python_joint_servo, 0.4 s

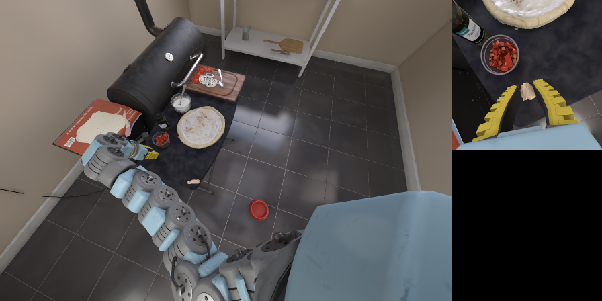R joints -39 18 36 8 14 -35 -96, 683 -235 806, -9 -35 -93, -96 27 -1, 23. Torso joints 169. Base. Camera 239 -58 1496, 13 -40 -91, -95 -31 0
arm.servo_j([-0.687, 0.309, 0.621, 0.144, 0.251, -0.605, -1.674])
arm.gripper.move(0.023)
torso.move(0.169)
base.move(0.000, 0.000, 0.000)

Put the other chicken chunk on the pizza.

arm.servo_j([-0.487, 0.208, 0.625, 0.279, 0.566, -0.667, -1.606])
arm.gripper.move(0.018)
